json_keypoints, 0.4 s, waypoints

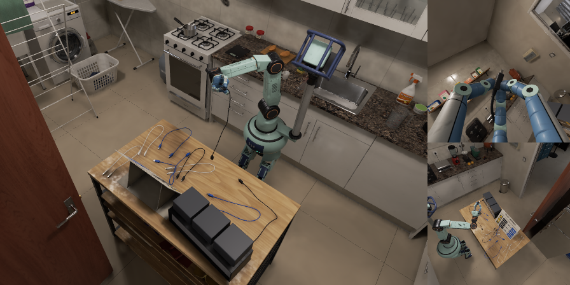R 496 -36 694, 65 69 33, 42 4 -91, 5, tips 0 -15 147, 8 5 145, -3 7 143. Base. Camera 1502 632 1574, -57 -40 -72, -62 78 6
{"arm": {"points": [418.3, -118.3, 654.6, 490.5, -36.1, 705.5, 501.1, -35.0, 682.5], "thumb": [0.0, -15.1, 146.6], "index": [7.6, 5.4, 144.6], "middle": [-3.5, 6.8, 142.9]}, "base": [0.0, 0.0, 0.000]}

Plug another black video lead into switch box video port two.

{"arm": {"points": [418.3, -118.3, 654.7, 491.6, -35.9, 703.1, 500.0, -35.1, 685.0], "thumb": [0.0, 3.8, 136.6], "index": [-8.9, -5.5, 131.9], "middle": [8.3, -5.0, 132.9]}, "base": [0.1, 0.0, 0.000]}
